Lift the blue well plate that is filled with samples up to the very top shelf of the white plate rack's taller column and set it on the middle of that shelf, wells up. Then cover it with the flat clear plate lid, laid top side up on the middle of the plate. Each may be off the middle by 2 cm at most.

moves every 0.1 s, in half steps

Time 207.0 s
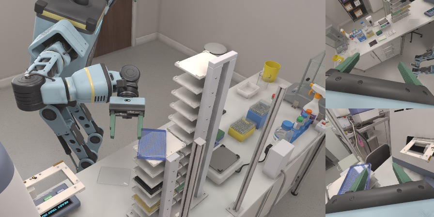C537 R484660420505538408400500494070e409642444 L484632667546563438413544480110e425659735

R504502512497502501500
R503502509
R501500509498502499500e510494501
R503500511e508480501
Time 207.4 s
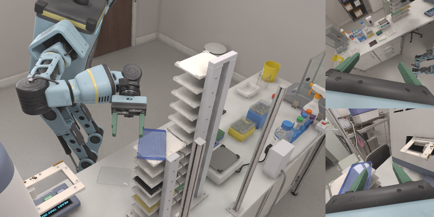C537 R484660422504537407400500495070e411644443 L484632667546563438412544480110e425659735

R506502515496500501515e512476502
R506502519496500501500e515466505
R511506525496500501500e523456508
R512498527496500499500e528450511
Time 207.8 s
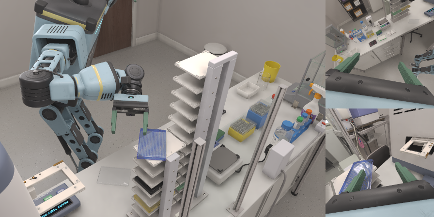C537 R486660426504534406400500496085e415637445 L484633667546563438412544480110e426659734

R512500527496502499500e530452512
R511502525496502501500e531452515
R514502534494502500515e543440523
R521502549490502499500e565422539
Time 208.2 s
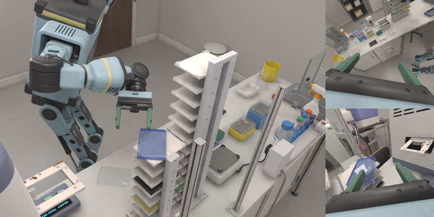C537 R489660433503530405400500497093e422625448 L484632667546563438413544480110e425659734

R532504551487502500500e583420553
R542506533487502502500e583442553
R546506513487504500500e576460551
R547510503487504500500e571468551
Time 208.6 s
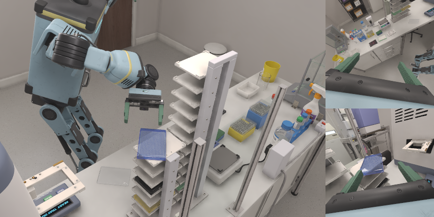C537 R497661440501520402400500499100e440612460 L484632667546563438413544480110e425659734

R540508501489502501500e557482543
R529504501494500500500
R516504501496500499500
hold
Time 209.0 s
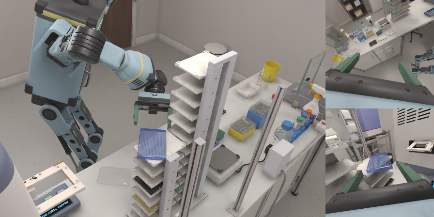C537 R504663441499514401400500501100e449610466 L484633667546563438412544480110e426659734

hold
hold
R501500496
R501502490
